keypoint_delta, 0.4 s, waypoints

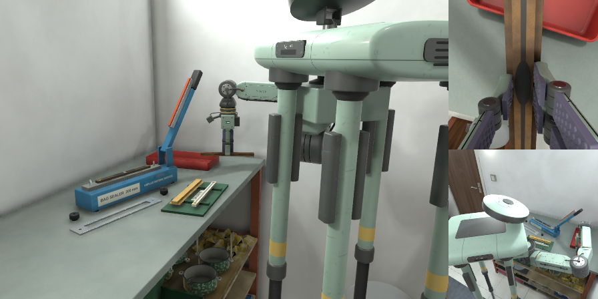R 16 362 1454, 0 100 -1, 3 1 100, 19. Base. Camera 436, 0 24 97, 100 -1 0

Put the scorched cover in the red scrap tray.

R430503549493500509507499498 B500500500
